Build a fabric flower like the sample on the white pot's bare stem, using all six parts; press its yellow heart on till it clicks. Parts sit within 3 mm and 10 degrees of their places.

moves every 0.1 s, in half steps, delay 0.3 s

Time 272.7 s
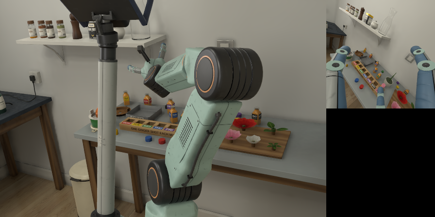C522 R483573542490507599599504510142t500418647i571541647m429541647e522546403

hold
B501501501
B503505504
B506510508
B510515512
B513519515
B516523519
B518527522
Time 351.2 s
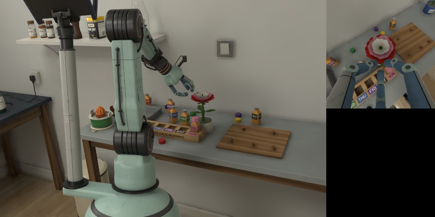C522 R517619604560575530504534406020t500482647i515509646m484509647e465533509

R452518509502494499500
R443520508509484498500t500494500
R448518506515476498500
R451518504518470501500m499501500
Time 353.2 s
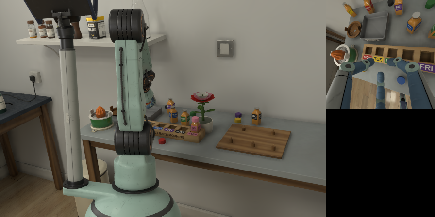C522 R463639614487580559555555437034t500475647i521513646m478513647e467533509

R450514512476474497500
R451516511475474493500
R451516511476476491500
R453516511477476487500
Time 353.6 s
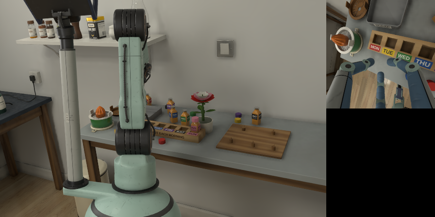C522 R451643616476589539566545440034t500475647i521513646m478513647e468534521

R453516511480476484500
R453516511481478480500
R453518511482480476500
R457522510485482475500
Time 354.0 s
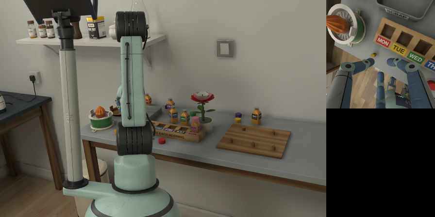C522 R441647618479596518580528446034t500475647i521513646m478513647e467537534

R462528508486484475500
R472534504492490483500
R482536503
R493524502
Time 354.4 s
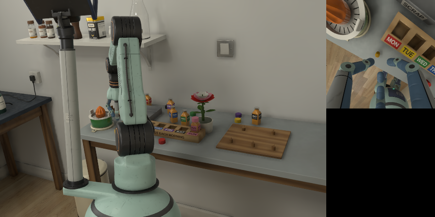C522 R432651620495600503590506456034t500475647i521513646m478513647e461542547

R498508499
hold
hold
R499518498
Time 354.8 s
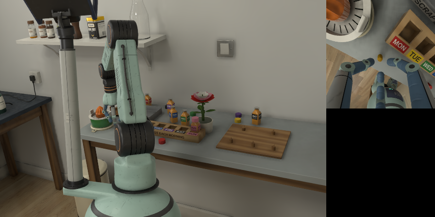C522 R428657621500600501591500459034t500475647i521513646m478513647e457546554

R497536497
R499540498
R501534498
R501526498
